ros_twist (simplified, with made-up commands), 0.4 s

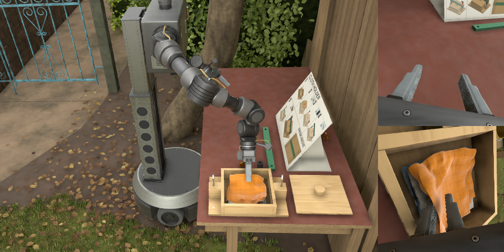R 447 -677 857, 1 -59 -81, 2 -81 59, 16. L 340 -6 895, 74 -41 -53, -49 -87 0, 61. Base. Camera 359 -1811 1968, -10 80 -59, 99 9 -5

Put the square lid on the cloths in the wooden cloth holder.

right_twist: {linear: {x: -0.001, y: 0.017, z: 0.014}, angular: {x: 0.00, y: 0.00, z: 0.00}}
right_gripper: {position: 0.016}
left_twist: {linear: {x: 0.000, y: 0.000, z: 0.000}, angular: {x: 0.00, y: 0.00, z: 0.00}}
left_gripper: {position: 0.061}
cmd_vel: {linear: {x: 0.000, y: 0.000}, angular: {z: 0.000}}
